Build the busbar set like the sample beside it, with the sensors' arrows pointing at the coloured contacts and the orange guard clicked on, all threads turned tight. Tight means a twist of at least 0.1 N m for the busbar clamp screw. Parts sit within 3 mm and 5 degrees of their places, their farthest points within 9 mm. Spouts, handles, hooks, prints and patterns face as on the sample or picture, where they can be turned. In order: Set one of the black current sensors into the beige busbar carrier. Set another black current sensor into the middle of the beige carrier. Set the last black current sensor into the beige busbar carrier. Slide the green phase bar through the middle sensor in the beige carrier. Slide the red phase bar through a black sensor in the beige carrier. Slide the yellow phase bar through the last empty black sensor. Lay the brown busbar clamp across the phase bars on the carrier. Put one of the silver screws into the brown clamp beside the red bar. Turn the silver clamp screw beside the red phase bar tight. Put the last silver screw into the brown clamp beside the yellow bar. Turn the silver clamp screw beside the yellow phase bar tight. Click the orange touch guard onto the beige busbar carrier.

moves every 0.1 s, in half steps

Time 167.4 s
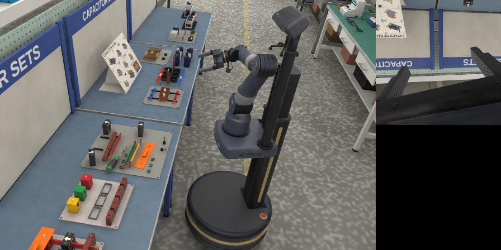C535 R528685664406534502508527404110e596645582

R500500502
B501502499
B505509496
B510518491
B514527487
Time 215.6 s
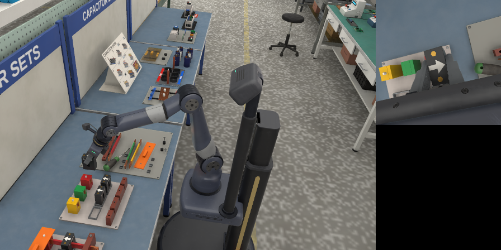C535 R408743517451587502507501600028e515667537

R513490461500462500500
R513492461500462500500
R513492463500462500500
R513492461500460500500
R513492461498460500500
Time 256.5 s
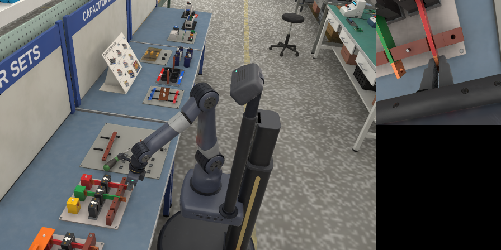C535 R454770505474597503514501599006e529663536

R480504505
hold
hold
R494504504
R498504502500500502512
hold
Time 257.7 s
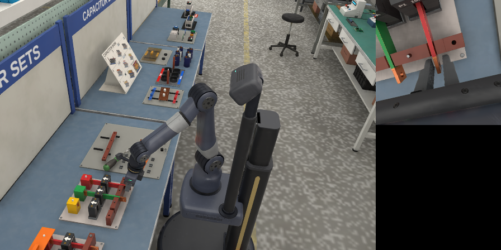C535 R453771506474596503514501599018e528663536

hold
R500500500
hold
hold
R502500500
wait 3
R500482500
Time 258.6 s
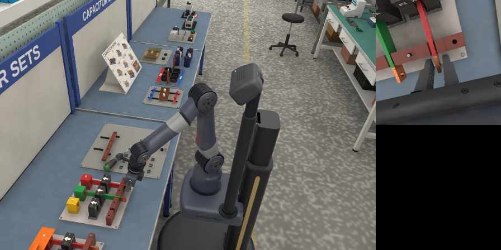C535 R453771506474596503514501599018e528663535

R500464502500502500500
R499454514500510500500
R498454528500520500506
R499466538500528500500
R499480546500534500500
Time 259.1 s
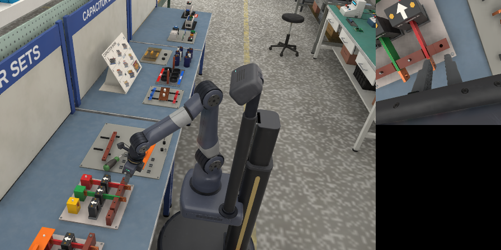C535 R453760512474596507530501595024e534662539

R498490550500536500500
R498494550502536500500
R499496548502536500500
R497496548500536500500
R499498548500536500500
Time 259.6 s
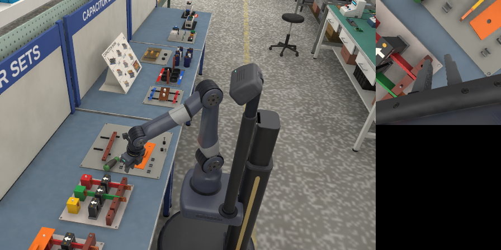C535 R452759525479597515560501580024e534662541

R498498550502538500500
R498498550502538500500
R499498548500536500500
R501500548500536500500
R501500546500536500500
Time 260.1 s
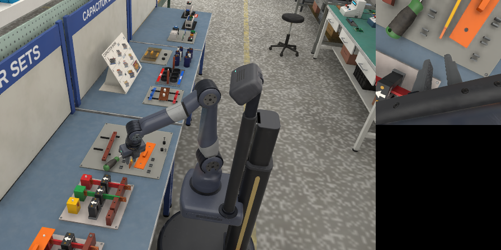C535 R451759538485597522584501554024e533662542

R501500548500536500500
R501500548502536500500
R499502546502536500500
R499502546500536500500
R501502548500536500500
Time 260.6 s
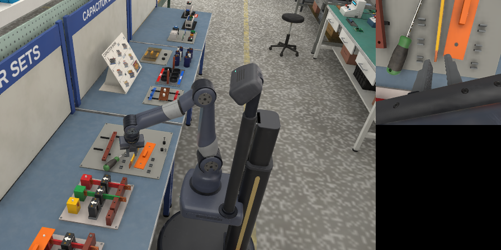C535 R451759551494597525598500522024e529663543

R501504546500536500500
R499506546500536500500
R499508544502536500500
R499514540502532500500
R500518532500526500500
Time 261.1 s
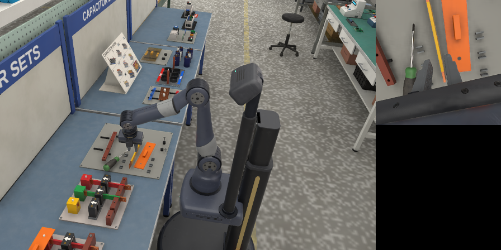C535 R451762563502597526599500489024e523664545

R503522520500516500500
R501524508
R502516504
R502506502500500500500
hold
hold
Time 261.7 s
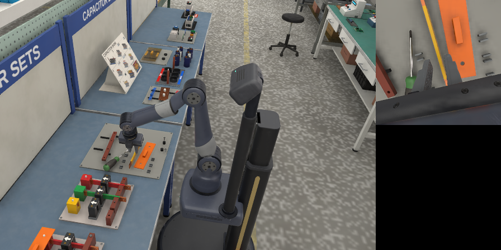C535 R451766565504597526599500484024e520665546

R500508498
R500518498
R500524498
R500524498
R500524500
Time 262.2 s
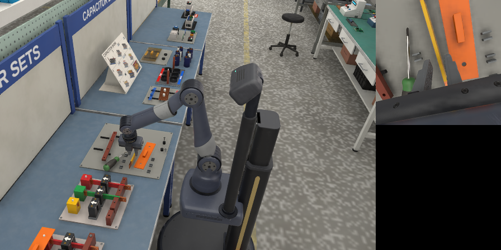C535 R450771564504597526599500485024e517666546

R502522500
R502516500
R500510500
hold
hold
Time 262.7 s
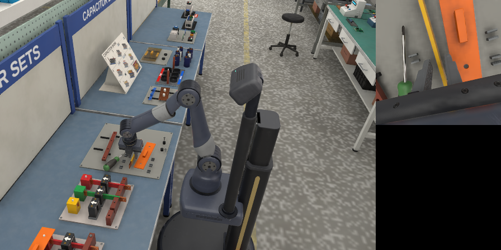C535 R450775564504597526599500485024e514667546

R502500500500502500476
hold
hold
hold
hold
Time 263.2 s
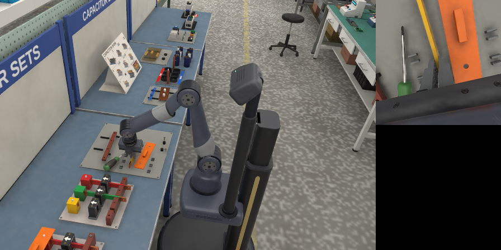C535 R450775564504597526599500484006e514667546

hold
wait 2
R502484496500496502500
R505470488498494502500
R510466471498486500500
R514470451500476500500
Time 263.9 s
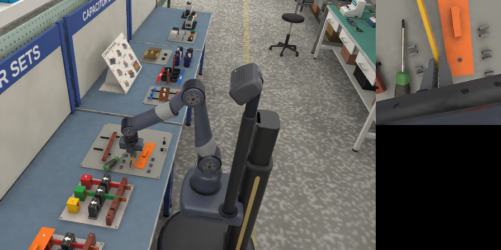C535 R452770559501597525600501492005e519665545

R517472435498468500500
R519472429498466500500
R521474427498464500500
R521474425496464498500
R521474425496464498500
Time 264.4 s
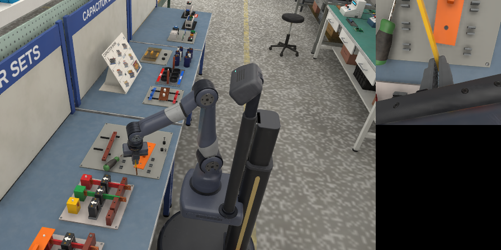C535 R457763539494598521597500525005e530662542

R521476427496466500500
R521478427496464500500
R521478427498464498500
R521478427498466498500
R519478425498466498500
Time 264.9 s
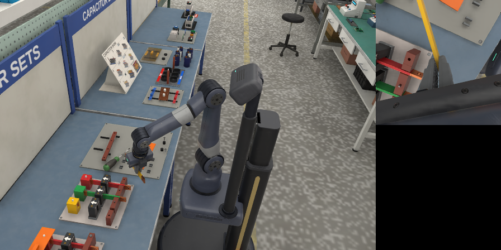C535 R463758518489598516583500556005e537661541

R521480427498464498500
R521482425496464498500
R519482427496466498500
R519482425498466498500
R521482425498464498500
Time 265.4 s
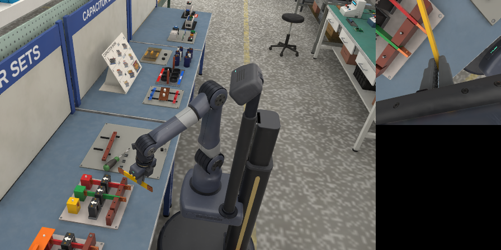C535 R468754500487599510562500578005e538661539

R521484427498464498500
R521486427498464498500
R521490427498464498500
R521492427498466498500
R521494427498466498500
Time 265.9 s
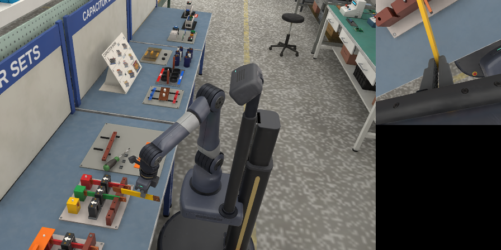C535 R475751477487599504529500596005e536662534

R521502435498468498500
R518510449498476498500
R510518471500486498500
R503522490500494500500
R500514498
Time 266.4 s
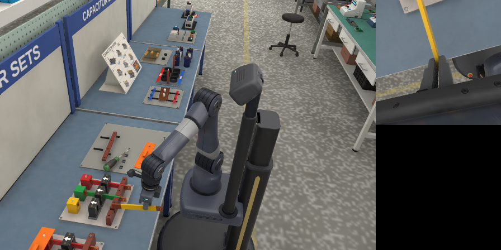C535 R478755467488599502513500599005e532664528

hold
R502498502
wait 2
R500496502498500496500
R502496502497500492500
R498500504497500492500
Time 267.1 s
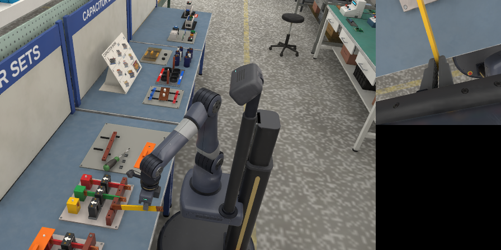C535 R479755467492600500513501599005e532664528

R492502503498502494500
R482504505
R473506506
R465510508
R461512507
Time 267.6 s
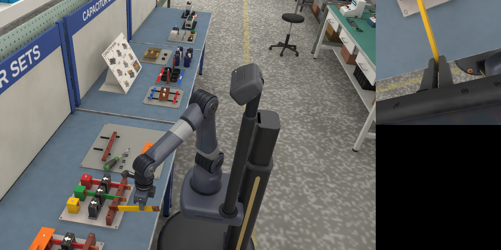C535 R474757467495600500514501599005e528665525

R461514507
R461514507
R461514507502500504500
R463516507502500506500
R465518508501500510500
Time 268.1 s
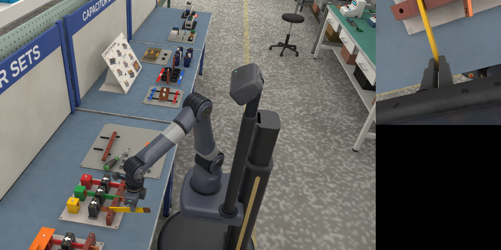C535 R464762469494600500514500599005e522667522

R465516508501500514500
R465516508501500516500
R463516507503500518500
R463516507503500518500
R463514507503500516500
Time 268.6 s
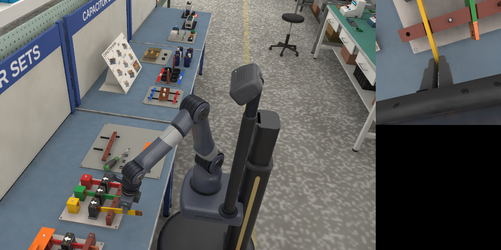C535 R456767470481598502514501599005e520668520

R461510507501500514500
R463508507501500512500
R475502506
hold
R494500504
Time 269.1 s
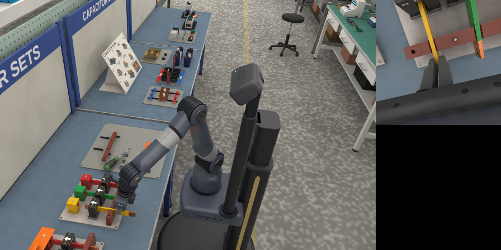C535 R450768471475597503514501599005e518669519

hold
R500498502500500500500
hold
hold
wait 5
R502496502500500502510
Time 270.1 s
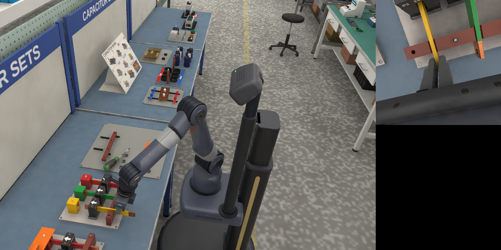C535 R449768471475597503513501599005e517669519

R502498502500500500500
hold
R508502501
R524506498500500502500
R542506497
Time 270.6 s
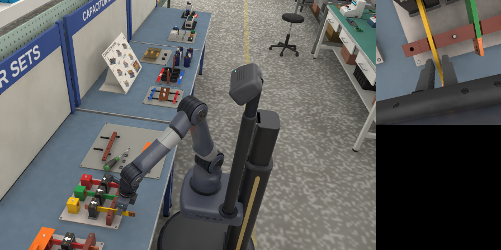C535 R452769470474597503514501599015e519669519

R555506494
R553504494
R542504495
R526502500
hold
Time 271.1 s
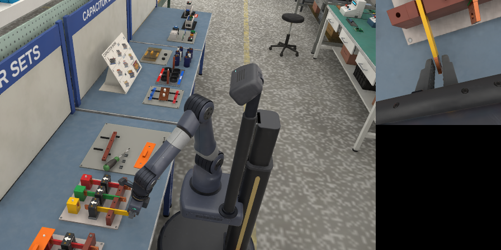C535 R463771469474597503514501599015e524667521

hold
R502498502500500500484
hold
hold
R500500502
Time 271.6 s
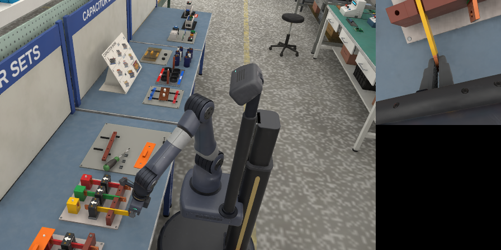C535 R464770469474597503513501599006e524667521

R498500502
R488500503
R475500506
R468502506500500502500
R468502506
R468502506
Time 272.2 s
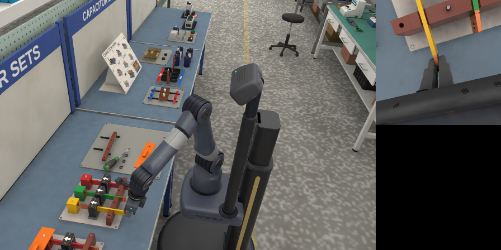C535 R459771469474596503514501599006e522668520

R467502508500500502500
R469504508
R469504506500500502500
R468504506
R467504508
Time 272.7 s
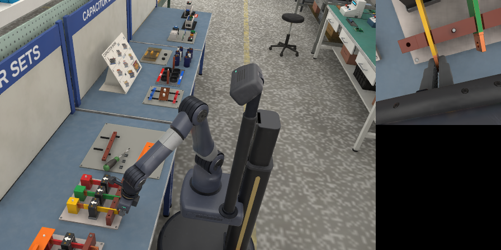C535 R452771470473596503513501599006e518669519

R471504506
R480504505
R486504505
hold
hold
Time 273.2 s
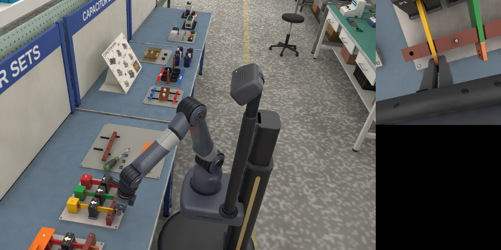C535 R449771471474596503513501599006e517670518

R494504504
R498504502500500502512
hold
R498504504
hold
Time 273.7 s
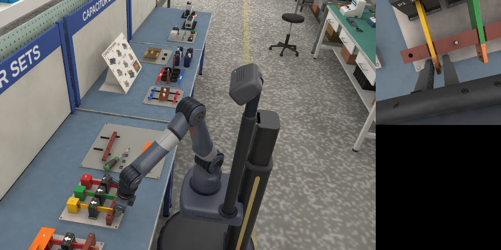C535 R449772471473596503513501599018e516670518

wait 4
R502498502
hold
R502498502
hold
hold
R500480502
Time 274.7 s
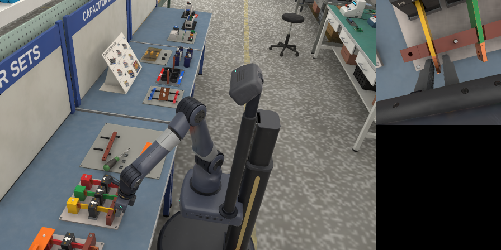C535 R449771471473596503513501599018e517670518

R500460504500502500500
R494444522500508500500
R487442545502516502520
R479454569502526504500
R474468584502532506500
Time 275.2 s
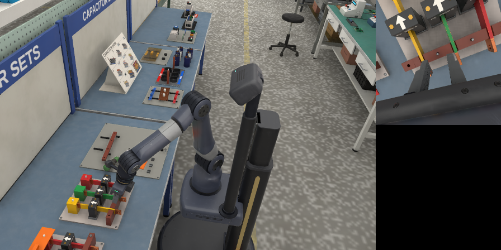C535 R445758482472596507528501596036e521667525

R473478594504536506500
R473484596504536506500
R473488594504534506500
R473492594504536504500
R473494592504536504500
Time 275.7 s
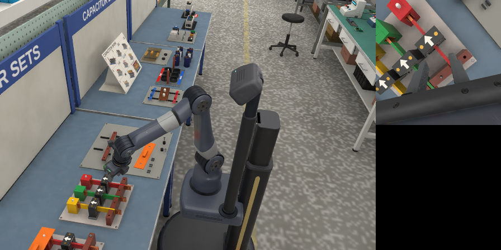C535 R438755508472594520558501581038e522665532

R473494594506536504500
R475494594506534504500
R475496594506534506500
R475498592506536504500
R475500592506536504500
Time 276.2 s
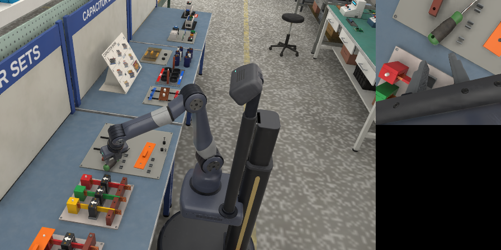C535 R430754533477592532582500557038e518666536

R475502592506534504500
R475500592506534502500
R475502592506534502500
R475504592506534502500
R477506593508536503500
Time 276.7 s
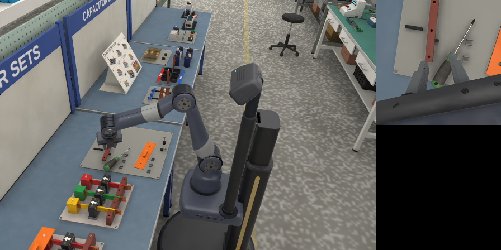C535 R423755559488590543596500527038e509669541

R477510591508536501500
R477516593506536500500
R477522591506534500500
R483530575506528500500
R488538555506520500500
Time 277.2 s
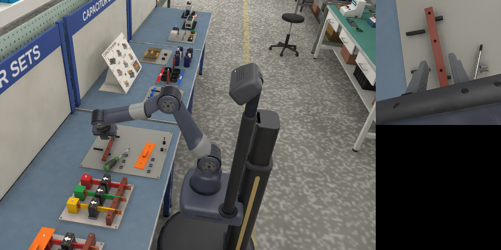C535 R417761582502587549600499497038e494677548

R494538532504512502500
R499532512
R502516502
R502506500
hold
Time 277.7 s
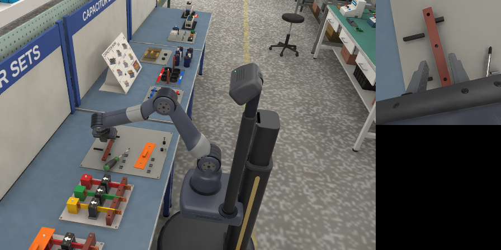C535 R416767584503586550600500494038e490680550

hold
R502506500
R502514500
R502520500
R502522500
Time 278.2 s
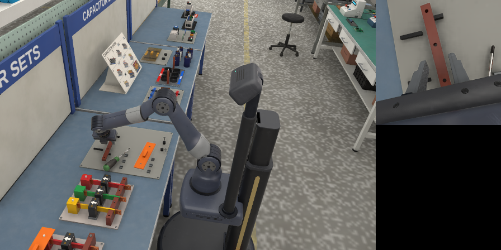C535 R416771584503586550600500494038e489681550

R504522500
R504520500
R502514500
R500508500
hold
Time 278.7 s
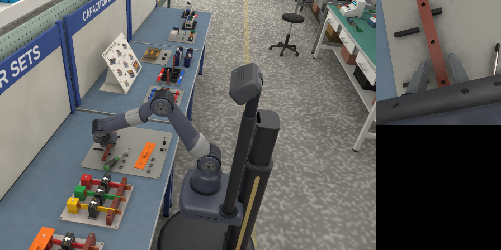C535 R416775584503587550600500494038e487682550

R502500500
R502500500500500502462
hold
hold
hold
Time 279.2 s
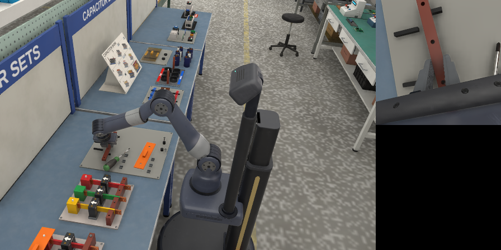C535 R416776584502587550600501494019e488682550

hold
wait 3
R502480500
R502460498500498500500
R505448490500488500500
R506448478500478500500
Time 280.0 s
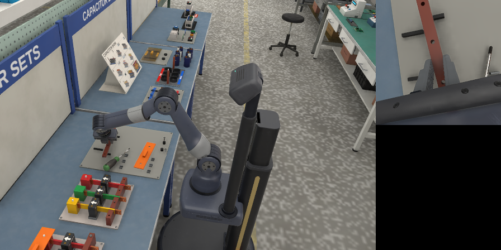C535 R417767583499587550600501500019e491679549

R506458468498470500500
R509470465498464498500
R511478463500462498500
R509482463500464500500
R509484463498464500500
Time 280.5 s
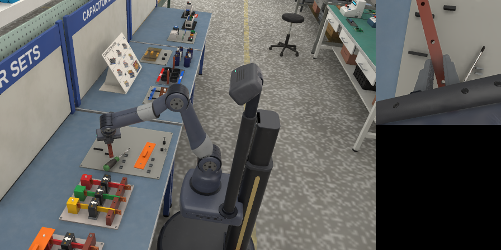C535 R419760572483587547594500533019e503672545

R509486463498462500500
R509486461500462500500
R509488461500462500500
R511488463498464500500
R511488461498464500500
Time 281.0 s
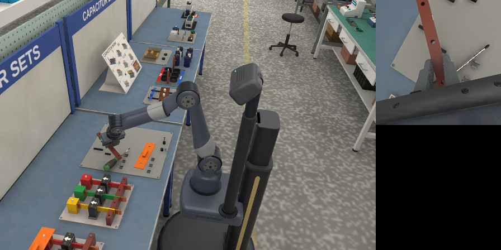C535 R421757562468587538577500564019e513667543

R509490461500464500500
R509490461500462500500
R511490461498462500500
R511490461498462500500
R511492461500464500500
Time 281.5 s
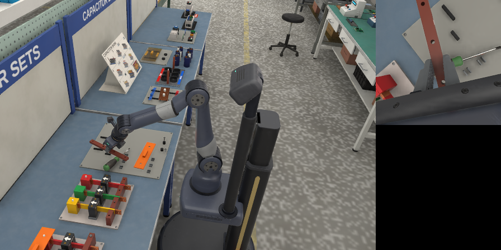C535 R423755550457587524549500587019e522664543

R511492461500464500500
R511492459498462500500
R513492459498462500500
R513492459500464500500
R513492459500462500500
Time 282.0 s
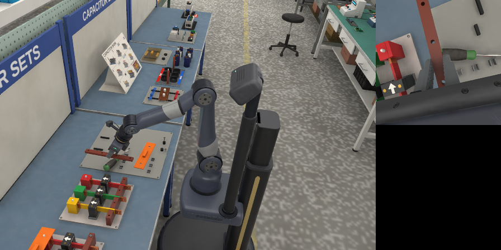C535 R427753539451587508516500599019e529663543

R511492461498462500500
R511492461498462500500
R513494459500462500500
R515496459500462500500
R515494459498464500500
